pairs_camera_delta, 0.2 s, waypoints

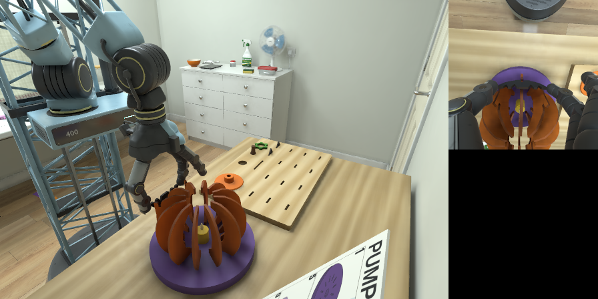R -141 95 602, 3 88 48, 55 -41 72, 91, tips 0 -59 176, 30 108 169, 0 55 178, -30 108 169. Camera 475, -1 -89 -46

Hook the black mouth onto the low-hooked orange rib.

position x=+3 y=+7 z=+0 rotation rx=+0.2 ry=+0.5 rz=+0.3 grip=-15 thumb thumb_x=+0 thumb_y=+3 thumb_z=+0 index index_x=+0 index_y=+1 index_z=+1 middle middle_x=+0 middle_y=-6 middle_z=+0 ring ring_x=+0 ring_y=+1 ring_z=-1
